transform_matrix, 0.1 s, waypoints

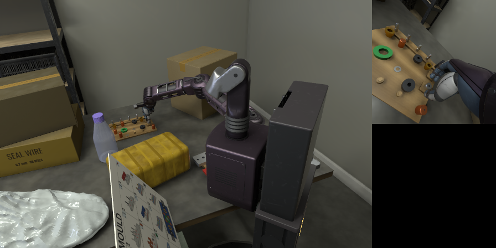R 668 -311 50, 0 0 -100, 80 -59 0, 31, tips 13 18 105, 20 61 105, 6 61 105, -8 34 56, -18 33 50. Base. Camera -177 600 741, 47 -71 -52, -85 -52 -7
matrix: 0.595 0.804 -0.001 0.668 0.804 -0.595 -0.005 -0.311 -0.005 0.002 -1.000 0.050; gripper: 0.031; thumb: 0.013 0.018 0.105; index: 0.020 0.061 0.105; middle: 0.006 0.061 0.105; ring: -0.008 0.034 0.056; little: -0.018 0.033 0.050
base: 0.000 0.000 0.000

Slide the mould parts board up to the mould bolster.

matrix: 0.585 0.811 -0.002 0.670 0.811 -0.585 0.003 -0.312 0.002 -0.003 -1.000 0.034; thumb: 0.013 0.017 0.105; ring: -0.008 0.035 0.055; little: -0.017 0.033 0.050
